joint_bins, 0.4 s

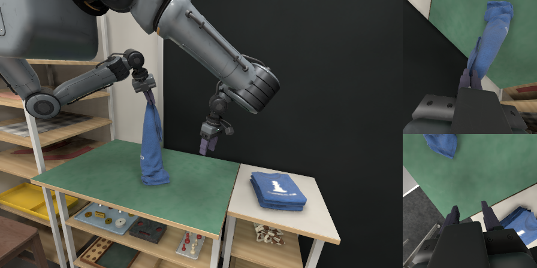R joints 28 50 -38 91 -79 -27 38, 443 -327 223, 6 16 -99, 94 -34 0, 53. L joints 19 -2 -37 107 0 -98 -111, 509 -17 389, 44 -12 -89, -44 83 -34, 7. Torso joints 655. Base. Camera -333 -520 571, 91 26 -33, 30 -95 7

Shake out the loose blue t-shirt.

128 128 128 128 128 128 128 144 127 145 136 106 124 157 127 14 128 128 128 128
